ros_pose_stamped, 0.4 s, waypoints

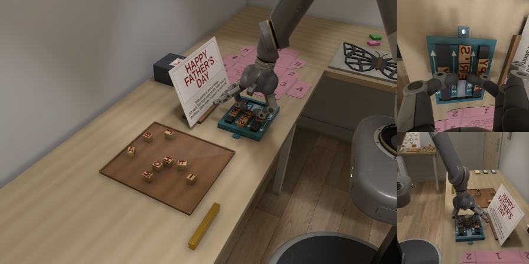R 466 -206 44, 16 -2 -99, 98 -14 16, 16, tips 0 -21 158, 30 110 169, 0 18 160, -30 106 171. Camera 294 713 697, 28 -73 -63, -93 -36 0
pose: {position: {x: 0.4663, y: -0.2059, z: 0.0440}, orientation: {x: 0.754, y: 0.652, z: 0.052, w: 0.059}}
gripper: {position: 0.0162}
thumb: {thumb_x: 0.0000, thumb_y: -0.0214, thumb_z: 0.1583}
index: {index_x: 0.0303, index_y: 0.1096, index_z: 0.1692}
middle: {middle_x: 0.0000, middle_y: 0.0181, middle_z: 0.1602}
ring: {ring_x: -0.0303, ring_y: 0.1062, ring_z: 0.1707}

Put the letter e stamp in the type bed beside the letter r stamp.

pose: {position: {x: 0.4694, y: -0.2036, z: 0.0377}, orientation: {x: 0.757, y: 0.653, z: 0.019, w: 0.022}}
gripper: {position: 0.0014}
thumb: {thumb_x: 0.0000, thumb_y: -0.0185, thumb_z: 0.1570}
index: {index_x: 0.0303, index_y: 0.1142, index_z: 0.1658}
middle: {middle_x: 0.0000, middle_y: 0.0133, middle_z: 0.1581}
ring: {ring_x: -0.0303, ring_y: 0.1062, ring_z: 0.1708}
